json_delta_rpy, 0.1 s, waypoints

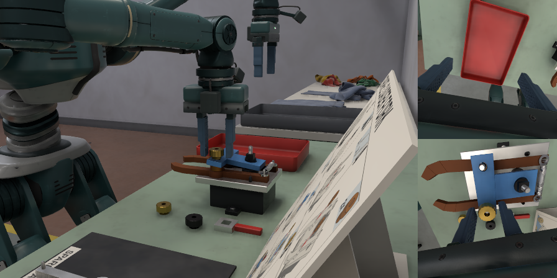R 464 -45 106, 0 0 -100, 99 12 0, 37. L 458 299 231, 0 0 -100, 0 -100 0, 110. Base. Camera 727 -672 294, -40 89 -24, 91 40 -2

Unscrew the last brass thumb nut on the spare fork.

{"right": {"position": {"x": -0.1, "y": 0.0, "z": -0.3}, "rotation": {"roll": 0.0, "pitch": 0.0, "yaw": 0.2}, "grip": 0.18}, "left": {"position": {"x": 0.0, "y": 0.1, "z": 0.1}}, "base": {"forward": -0.6, "left": -0.5, "turn_left": 0.0}}
